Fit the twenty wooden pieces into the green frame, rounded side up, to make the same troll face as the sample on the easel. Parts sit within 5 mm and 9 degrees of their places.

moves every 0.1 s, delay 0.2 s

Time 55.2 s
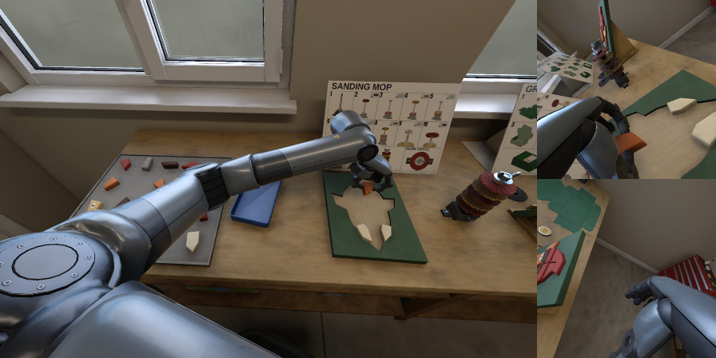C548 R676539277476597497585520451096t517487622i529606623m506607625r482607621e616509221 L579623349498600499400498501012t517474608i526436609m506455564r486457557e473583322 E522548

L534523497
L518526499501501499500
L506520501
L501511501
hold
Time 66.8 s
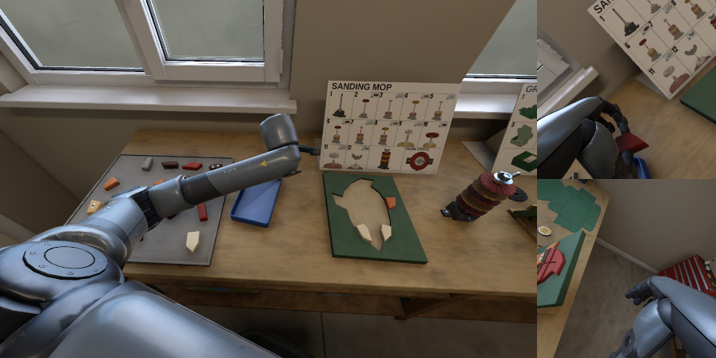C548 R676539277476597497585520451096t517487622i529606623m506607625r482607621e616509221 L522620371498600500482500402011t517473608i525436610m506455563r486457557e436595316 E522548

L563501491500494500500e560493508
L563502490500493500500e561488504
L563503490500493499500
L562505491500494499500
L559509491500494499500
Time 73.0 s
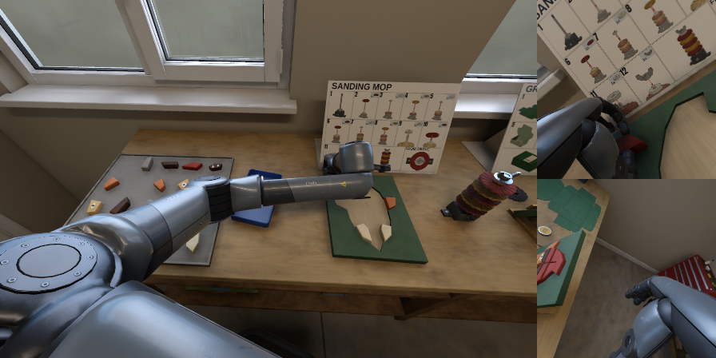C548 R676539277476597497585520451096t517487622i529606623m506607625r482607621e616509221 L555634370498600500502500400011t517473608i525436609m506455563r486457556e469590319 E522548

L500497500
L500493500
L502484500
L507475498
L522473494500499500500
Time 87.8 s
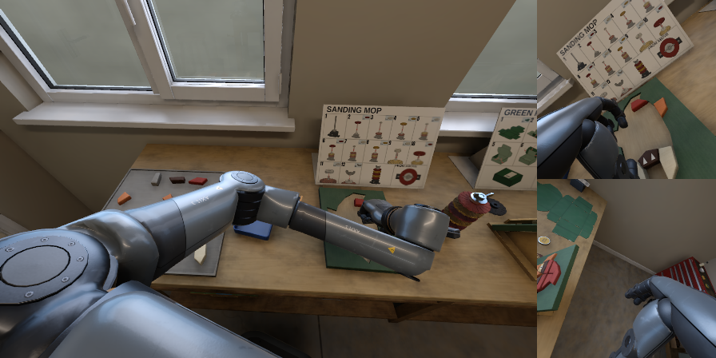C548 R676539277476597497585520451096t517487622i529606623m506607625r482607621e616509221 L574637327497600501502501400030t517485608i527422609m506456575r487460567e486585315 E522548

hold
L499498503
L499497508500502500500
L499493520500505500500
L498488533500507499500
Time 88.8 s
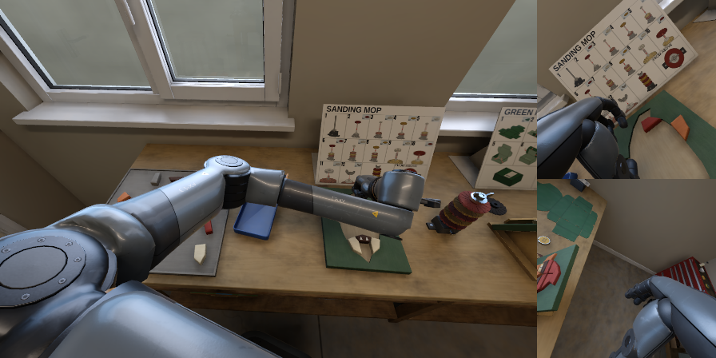C548 R676539277476597497585520451096t517487622i529606623m506607625r482607621e616509221 L570630349497600501485501401030t517485608i527422609m506456575r487460567e473577325 E522548

L460486542500511499500
L455488537500510500500
L453489534500510500500e452488504
L451492531500510500500e452486501
L449496527500509500500e453488497
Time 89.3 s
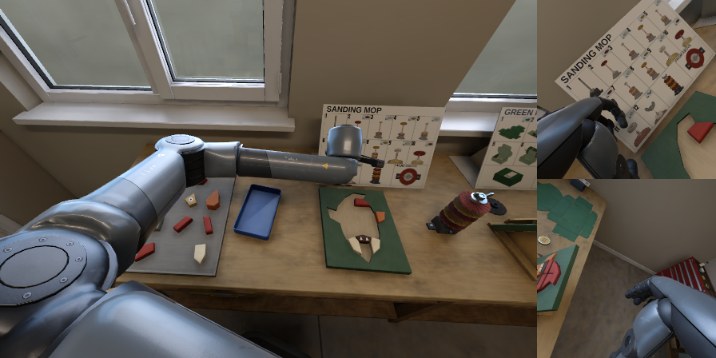C548 R676539277475597497585520451096t517487622i529606623m506607625r482607621e616509221 L549623372498600501465500406030t517485608i527422609m506456575r487460567e449571330 E522548

L453499521500507500500e459490494
L461502517500506500500
L475502511500504500500
L488502505
hold
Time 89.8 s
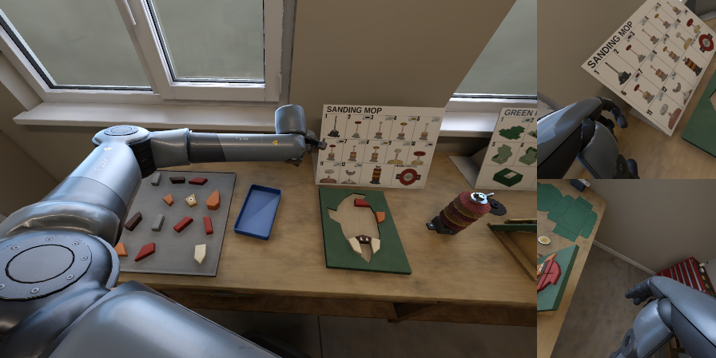C548 R676539277476597497585520451096t517487622i529606623m506607625r482607621e616509221 L525622385498600501451500413030t517485608i527422609m506456575r487460567e429566328 E522548

L500500500
hold
hold
hold
Le501513497
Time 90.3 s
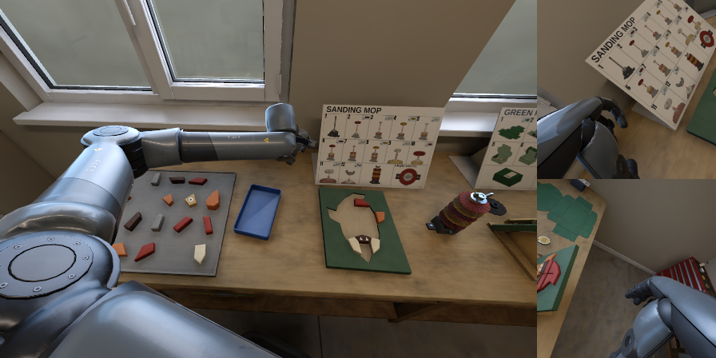C548 R676539277476597497585520451096t517487622i529606623m506607625r482607621e616509221 L524622386498600501451500413030t517485608i527422609m506456575r487460567e428566328 E522548

L500500500e502526493
L499501500e504532491
Le507533489
L498500501e509533488
Le512533487
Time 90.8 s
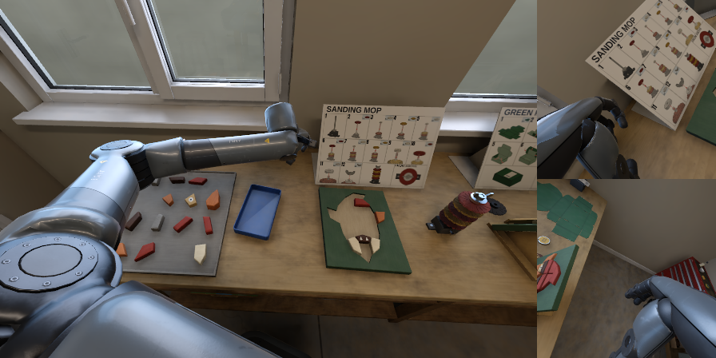C548 R676539277475597497585520451096t517487622i529606623m506607625r482607621e616509221 L524622385498600501451500413030t517485608i527422609m506456575r487460567e430578324 E522548

Le514532486
L499500500e511522489
L499501500
hold
hold
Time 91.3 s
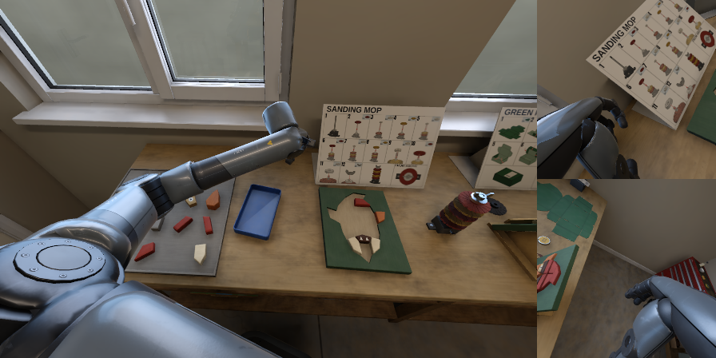C548 R676539277476597497585520451096t517487622i529606623m506607625r482607621e616509221 L523622386499600501451500413030t517485608i527422609m506456575r487460567e435591318 E522548

hold
L497500500
L491500501500501500500
L478502504500503500500
L463503507500505500500
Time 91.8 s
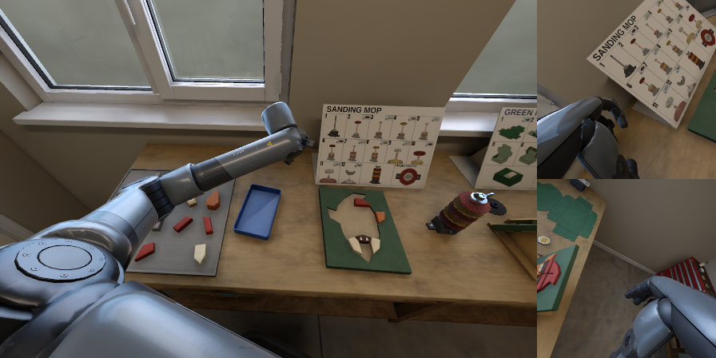C548 R676539277475597497585520451096t517487622i529606623m506607625r482607621e615509221 L522623386498600501450500413030t517485608i527422609m506456575r487460567e434591318 E522548

L450505507499506500500
L443505506499507500500
L440505503500507500500
L440506500500507500500
L441506496499506500500
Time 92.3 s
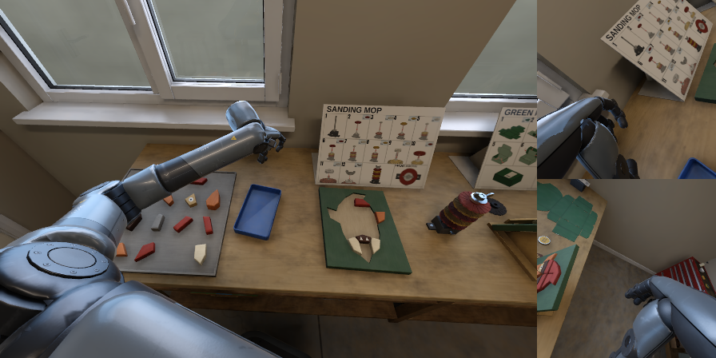C548 R676539277475597497585520451096t517487622i529606623m506607625r482607621e616509221 L495625389498600500441499419030t517485608i527422609m506456575r487460567e414588310 E522548

L441506493499505500500
L441507489499505500500
L442507485499505500500
L444508481499504500500e468473468
L446510477499504500500e472474467
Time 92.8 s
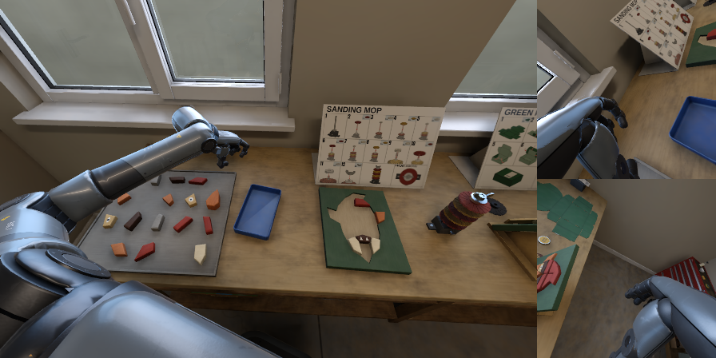C548 R676539277475597497585520451096t517487622i529606623m506607625r482607621e616509221 L463629384499600499433499426030t517485608i527422609m506456575r487460567e394578295 E522548

L449515474499503501500
L453521473499502501500
L459528473499502500500
L465534475
L476535482
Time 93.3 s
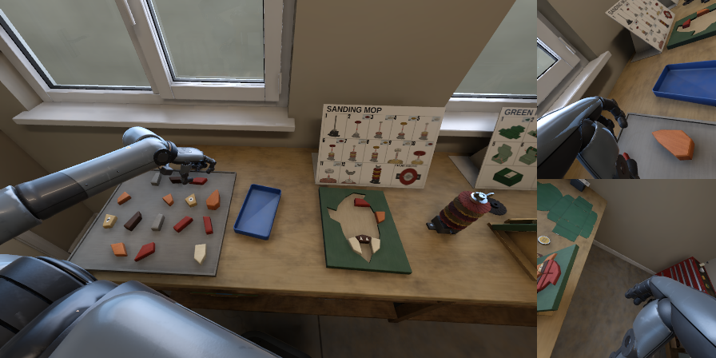C548 R676539277475597497585520451096t517487622i529606623m506607625r482607621e616509221 L436638370499600498429498430030t517485608i527422609m506456575r487460567e382569277 E522548

L486531489
L493521495500500501500
L498510498
L500503500
L500501500
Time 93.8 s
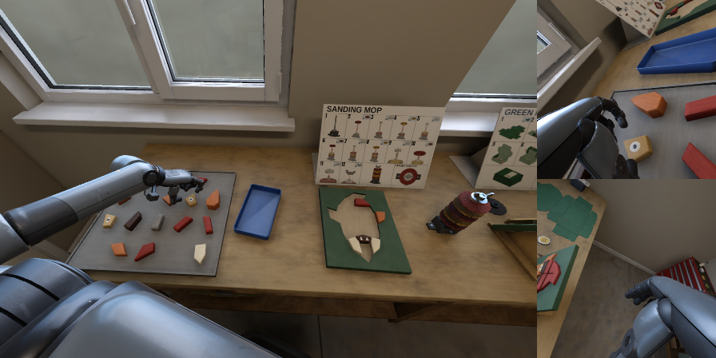C548 R676539277476597497585520451096t517487622i529606623m506607625r482607621e616509221 L429651364499600498428498430030t517485608i527422609m506456575r487460567e382573271 E522548

hold
hold
L500507500t501498499i500503500
L500515500t501495499i500505500
L500517501
L500514501t500495500i500505500
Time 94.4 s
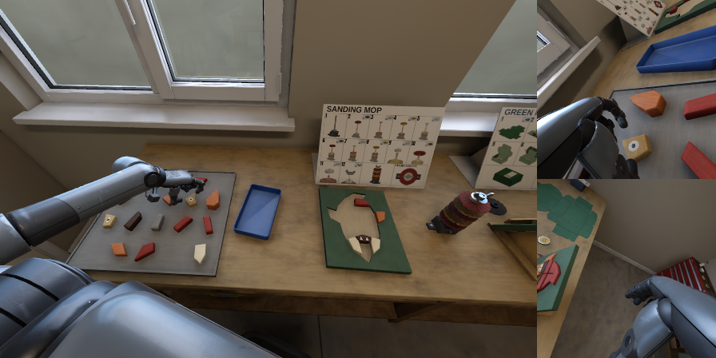C548 R676539277476597497585520451096t517487622i529606623m506607625r482607621e616509221 L429654364499600498428498430028t517485608i527423609m506456575r487460567e382575272 E522548

L500508500i500505500
Li500505500
Lt500498500i500505500
Lt500497500i500505500
Lt500498500i500503500
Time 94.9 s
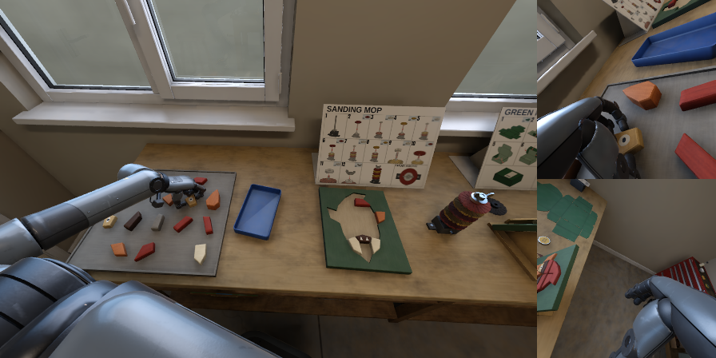C548 R676539277476597497585520451096t517487622i529606623m506607625r482607621e616509221 L429659365499600498428498430019t518479608i526431609m506456575r487460567e383577272 E522548

Lt500499499i500502499m500500499r500500499
Lt500497499i500503498m500500497r500500497
Lt501496498i500504497
Lt500495499i499506498m500500497r500500497
Lm500500497r500500497
Lm500500497r500500497
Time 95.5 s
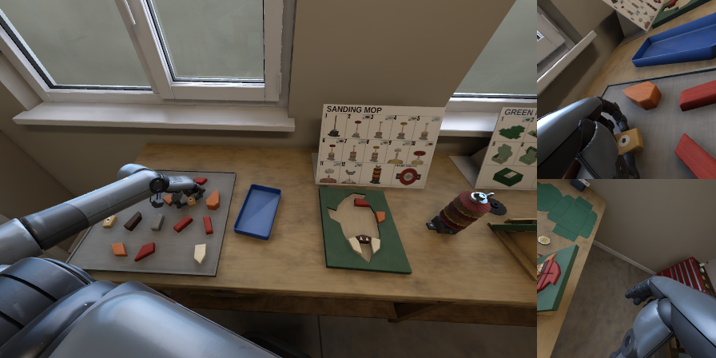C548 R676539277476597497585520451096t517487622i529606623m506607625r482607621e616509221 L429659365499600498428498430016t517477607i526433609m506456572r487460564e383577272 E522548

L500498500m500500497r500500497
L500493500m500500497r500500497
L501482500t501497499m500500497
L503470500m500500497r500499497
L509458500500498500500m500500497
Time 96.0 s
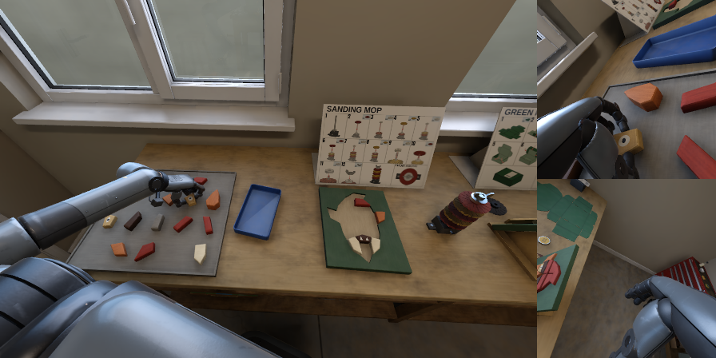C548 R676539277476597497585520451096t517487622i529606623m506607625r482607621e616509221 L429655365499600498428498430015t517476608i526433610m506456567r487460559e383575272 E522548

L517449500500496500500
L527447501500494500500m500499498r500499499
L535450502500492500500
L543458502500490500500r500499500
L549466501500489500500
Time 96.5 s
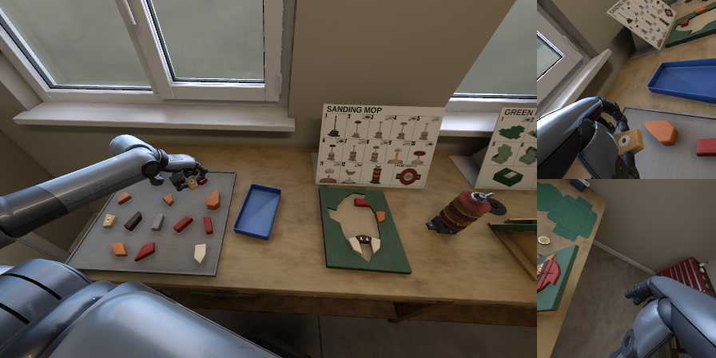C548 R676539277476597497585520451096t517487622i529606623m506607625r482607621e616509221 L440629366499600499435498424016t517476608i526433610m506455564r487458557e380566272 E522548

L555473500500487499500
L558479499500486499500
L560483497501486499500
L562486496501485499500e530526544
L563489495500485499500e541536546
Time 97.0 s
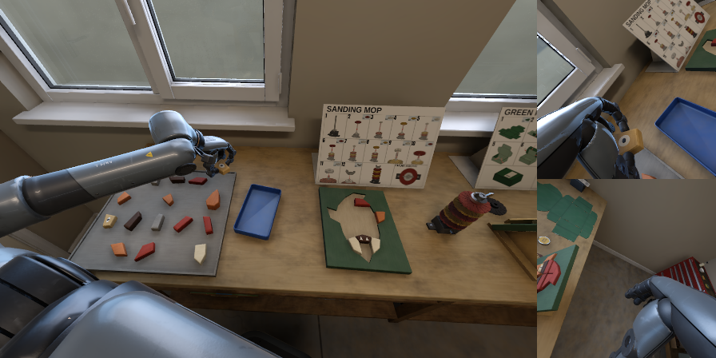C548 R676539277476597497585520451096t517487622i529606623m506607625r482607621e616509221 L470615365498600499455499411016t517476608i526433610m506455564r486458557e387568290 E522548

L563491493500486499500
L564494491501486499500
L564496490501486499500
L563498489500487499500
L563501488500487500500
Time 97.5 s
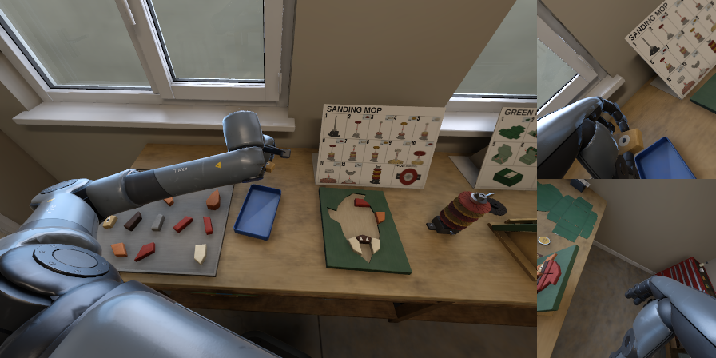C548 R676539277476597497585520451096t517487622i529606623m506607625r482607621e616509221 L504611361499600500482500402016t517476608i526433610m506455564r486458557e415585313 E522548

L563504488500487500500
L562506487500488500500
L562508486500489500500e567500506
L562511486500490499500e565497500
L560515486500492499500e562496493
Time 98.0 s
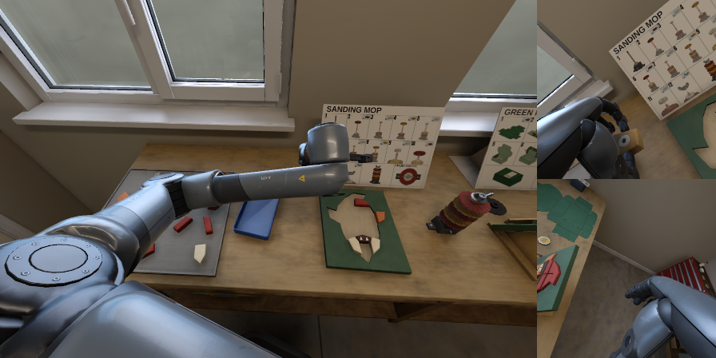C548 R676539277476597497585520451096t517487622i529606623m506607625r482607621e616509221 L539613354498600501505501400016t517476608i526433610m506455564r486458557e453590321 E522548

L559519485499493499500e559493489
L558523485499494499500e555482492
L556526486500495499500e552476491
L550525489500497499500e548482483
L542523491500498499500e541486479
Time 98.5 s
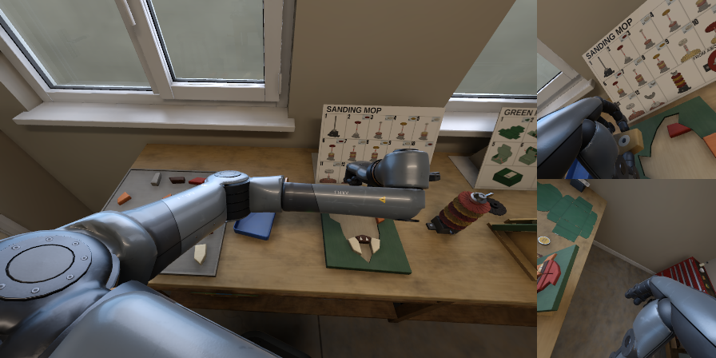C548 R676539277476597497585520451096t517487622i529606623m506607625r482607621e616509221 L571624346498600501519501402016t517476608i526433610m506455564r486458557e485583316 E522548

L527517493e527489485
L513509497e512492494
hold
hold
hold
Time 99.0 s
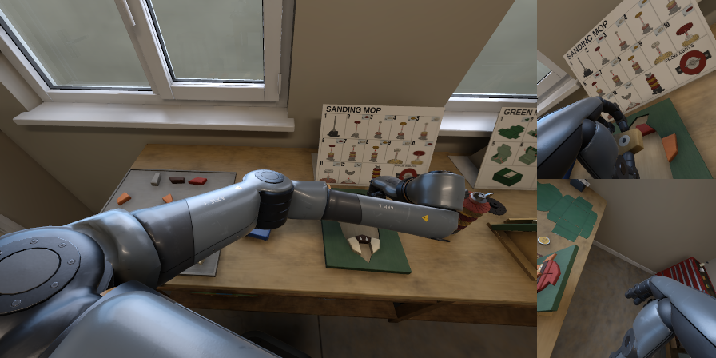C548 R676539277476597497585520451096t517487622i529606623m506607625r482607621e615509221 L584631344498600501521502402016t517476608i526433610m506455564r486458557e499577310 E522548

L500500500
hold
R500504500e500505500 L500505500e501504499
R499512500e500513500 L500512500e501512499
R499520500e500520499 L500520500e501519499
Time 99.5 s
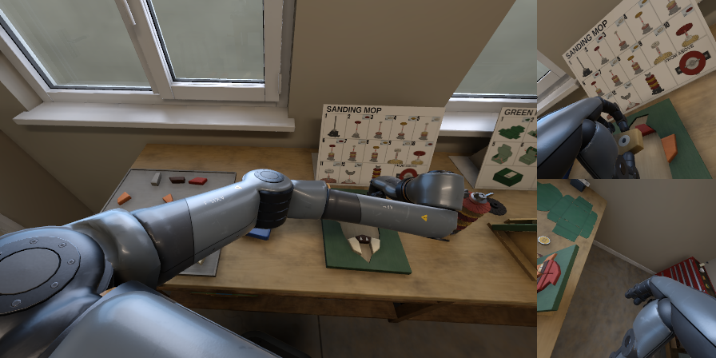C548 R676539278476597497585520451096t517487622i529606623m506607625r482607621e616509221 L584631344499600501521501402016t517476608i526433610m506455564r486458557e499578310 E522548

R500525500e501522498 L500525500e500522499
R501524500e501521499 L500524500e500521499
R500520500e500519500 L500520500e500520500
R499519500e500519500 L500519500e501520500
R499518500e500520500 L499519500e500520500
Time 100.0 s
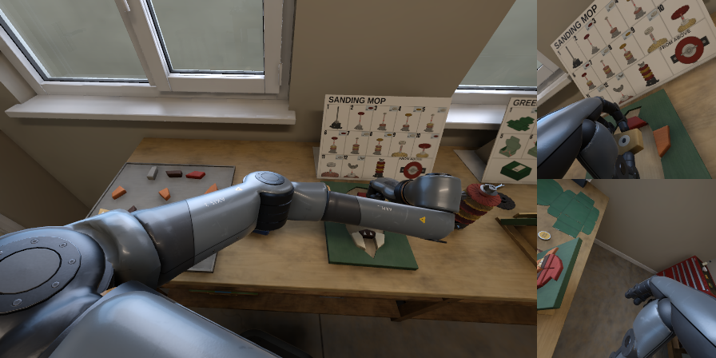C548 R676541277475597496585520451096t517487622i529606623m506607625r482607621e616510220 L584633344498600501521501402016t517476608i526433610m506455564r486458557e498578309 E522548

R499518500e500519500 L499518499e500519501
R500513500e499517502 L500513500e500516502
R500505500e498510502 Le501509501
hold
hold
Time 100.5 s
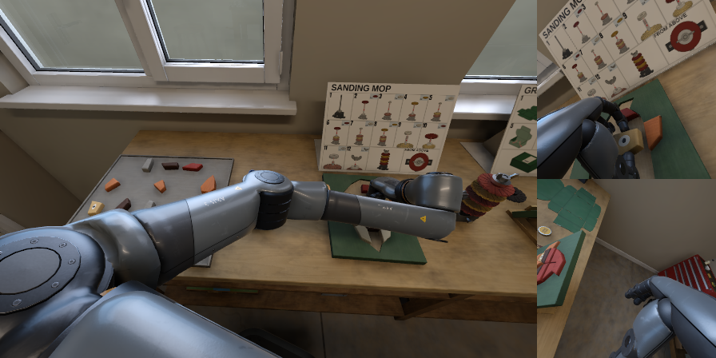C548 R676539277475597497585520451096t517487622i529606623m506607625r482607621e616509221 L584631344498600501521501402016t517476608i526433610m506455564r486458557e498578309 E522548

hold
hold
L500501500
L499502500
L499504500501499501500e502497500
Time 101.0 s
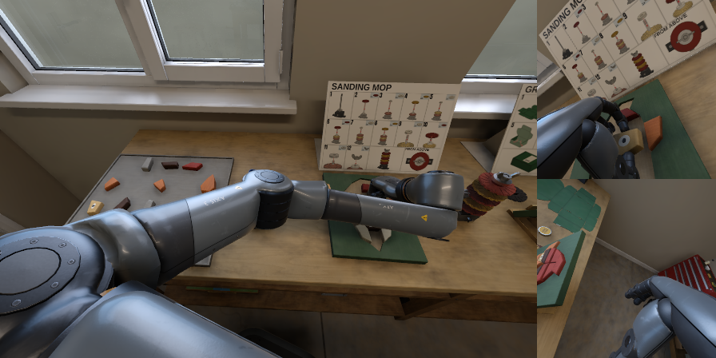C548 R676539277476597497585520451096t517487622i529606623m506607625r482607621e616509221 L584631344498600501521501402016t517476608i526433610m506455564r486458557e498578309 E522548

L500505500e503494501
L500505499e501495502
L500505500e500497501
L500504500e500497501
L500504500e500496501
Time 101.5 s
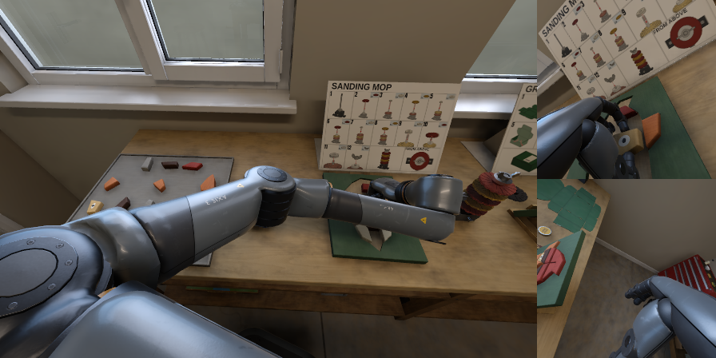C548 R676539277476597497585520451096t517487622i529606623m506607625r482607621e616509221 L583634344498600502522502402016t517476608i526433610m506455564r486458557e499576310 E522548

L500505500e500496501
L500505500e501496501
L501504500e502497500
Le501499499
hold
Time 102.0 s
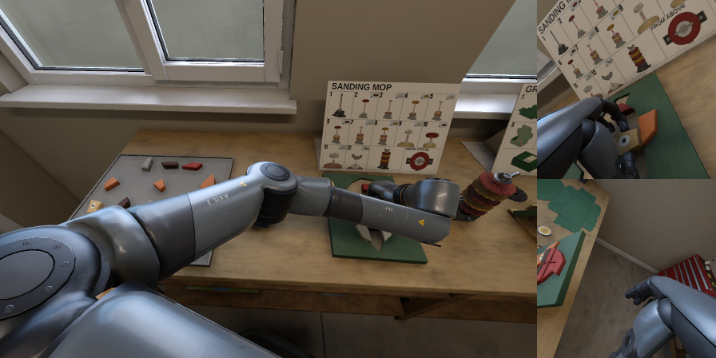C548 R676539277476597497585520451096t517487622i529606623m506607625r482607621e616509221 L584636344498600502522503402016t517476608i526433610m506455564r486458557e500574310 E522548

hold
Lt501498499m500500501
L500501499t501499500i500503499
Lt500501500i500499500m500500499e500495502
Lm500500499
Lt499502500i500498500
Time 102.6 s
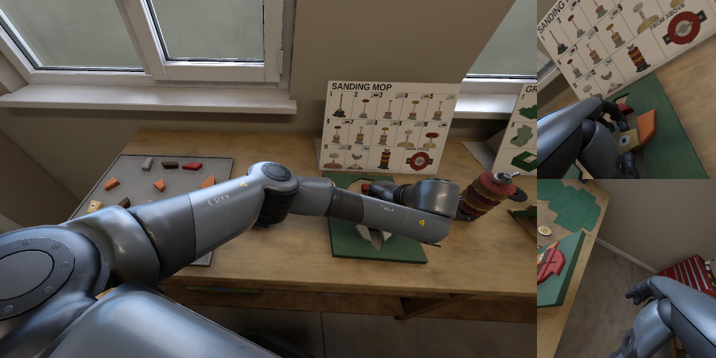C548 R676539277476597497585520451096t517487622i529606623m506607625r482607621e616509221 L584637344498600502522502402016t518477608i526433610m506455564r486458557e500573310 E522548

Lt500503500i500498500
Lt500504500i500497500
Lt500508501i501491499m500501505r500501504
R499495500e500495500 L500495500t500507502i501490502m500502507r500502506e500495500
R499487500e500487500 L500488500i501493502m500502508r500502507e500487500
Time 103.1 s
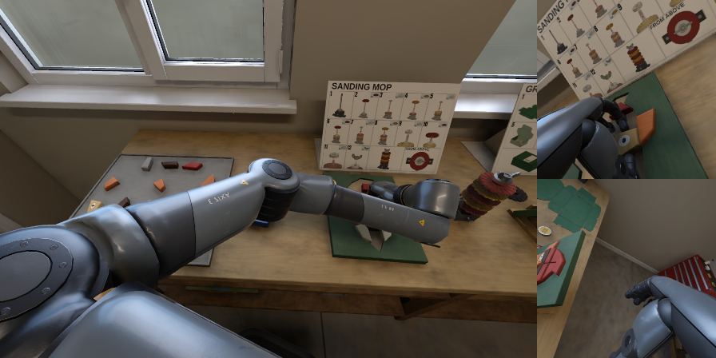C548 R676539277476597497585520451096t517487622i529606623m506607625r482607621e616509221 L584637344498600502522502402022t517481608i526429610m506455563r486458557e500573311 E522548

R500481500e500481500 L499481500m500500506r500501505e500481500
R500480499e500479499 L499480500m500499505r500500504e500480500
R499484499e500483499 L500484500e500483500
R499492500e500491499 L500492500e500491500
Re501498500
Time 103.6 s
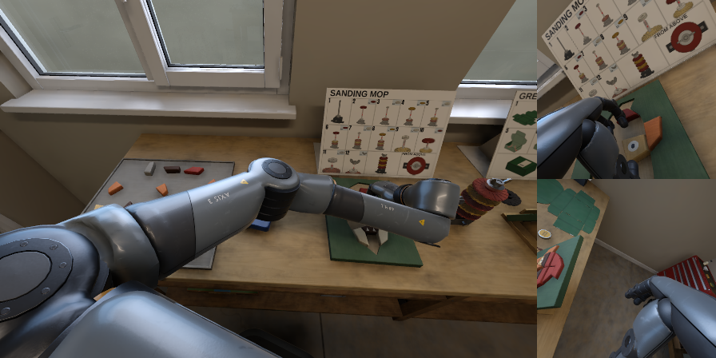C548 R676539277476597497585520451096t517487622i529606623m506607625r482607621e616508221 L584637344498600502522502402032t517487610i527420612m506457574r487460566e501572311 E522548

L500500500
R500499500
hold
hold
L499498500
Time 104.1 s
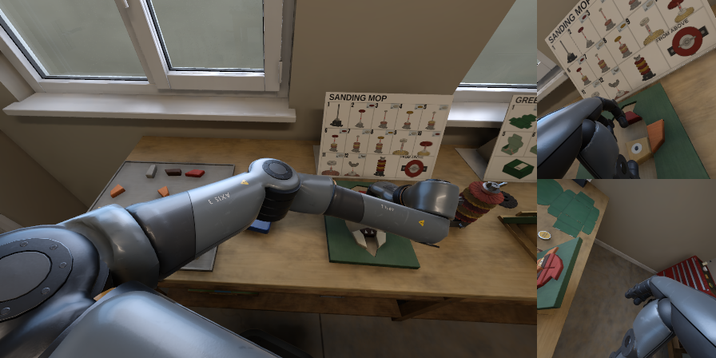C548 R676539277475597497585520451096t517487622i529606623m506607625r482607621e616509221 L584637344498600502522502402032t517487610i527420612m506456575r487460566e500572311 E522548

L499495501e498494504
R500500500 L495487505500501500500e494486512
L489477510e487484518
L480469519499502500500e476484524
L472466527499503500500e467485527
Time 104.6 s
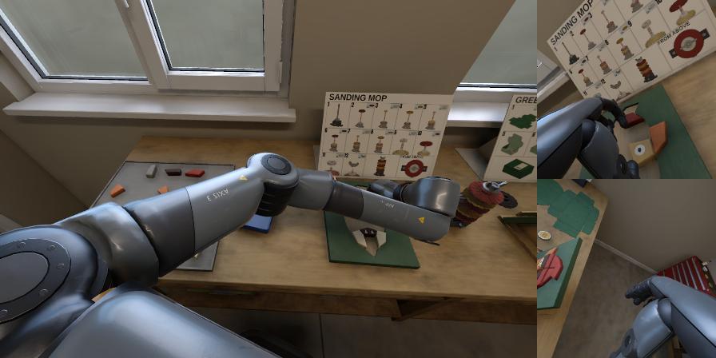C548 R676539277475597497585520451096t517487622i529606623m506607625r482607621e615509221 L582633345498600502521503402032t517487610i527420612m506456575r487460566e497568315 E522548

L464469533500504499500e459485529
L460475536501505499500e453487526
L457479537501506499500e450493521
L454483536501507499500
L453485535501507499500
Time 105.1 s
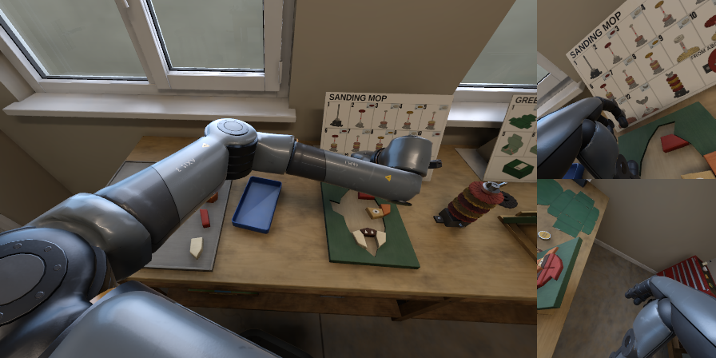C548 R676539277475597497585520451096t517487622i529606623m506607625r482607621e616509221 L565618361499600503514503401032t517487610i527420612m506456575r487460566e475561329 E522548

L452485534502507500500
L451486533502507500500e449489504
L450488532502508500500e449488500
L449492530501508500500e449491495
L447496528501508500500e452492492
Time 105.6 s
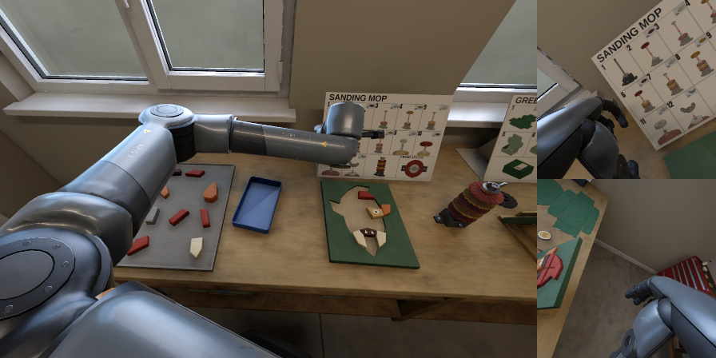C548 R676539277475597497585520451096t517487622i529606623m506607625r482607621e616509221 L539610380501600505500505400032t517487610i527420612m506456575r487460566e446557333 E522548

L446501526501507501500e455492489
L445503525500507501500e459492487
L445503523500508501500e461491485
L445503521500507501500e463489482
L449503518500506501500e470491485
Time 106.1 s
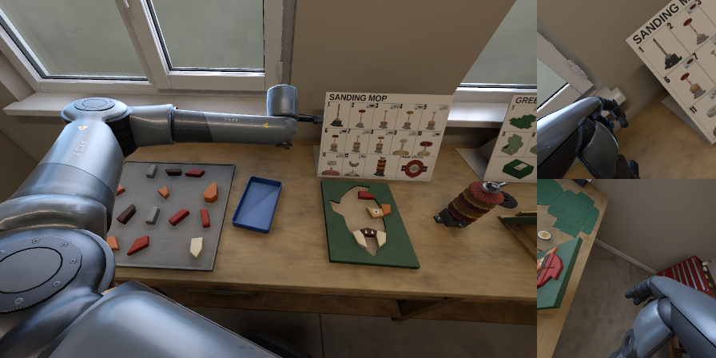C548 R676539277475597497585520451096t517487622i529606623m506607625r482607621e616509221 L510610395500600505485505401032t517487610i527420612m506456575r487460566e421552327 E522548

L456502515500506501500e476491485
L470503509
L485500505499501500500
L495500502500501500500
L499500501
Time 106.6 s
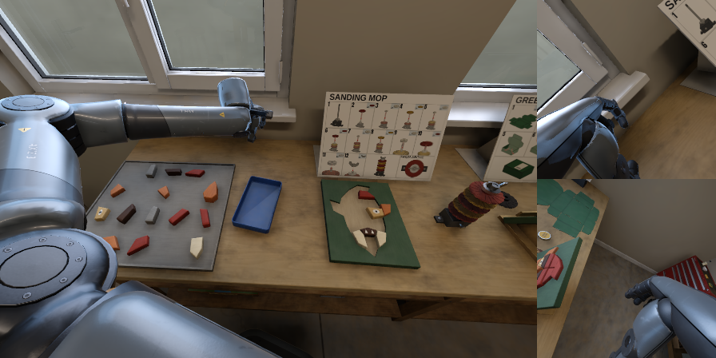C548 R676539277476597497585520451096t517487622i529606623m506607625r482607621e616509221 L488611403500600505476505403032t517487610i527420612m506456575r487460566e411548321 E522548

hold
hold
hold
Le500507500
Le499516499
Le499523498
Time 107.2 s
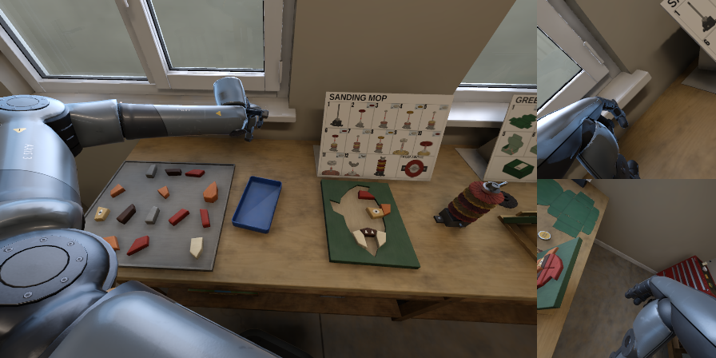C548 R676539277476597497585520451096t517487622i529606623m506607625r482607621e616509221 L487610403500600505475505403032t517487610i527420612m506456575r487460566e410549320 E522548

Le500525498
L498500500e500525497
Le502527497
Le504527497
Le507530497
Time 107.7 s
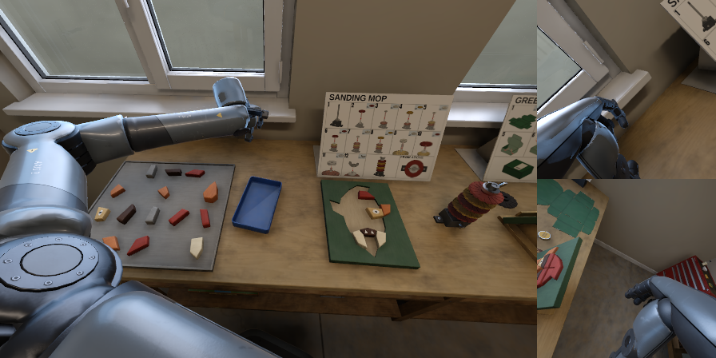C548 R676539277475597497585520451096t517487622i529606623m506607625r482607621e616509221 L487611403500600505475505403032t517487610i527420612m506456575r487460566e410562319 E522548

L499500500e507528496
Le505516498
hold
hold
L497500501
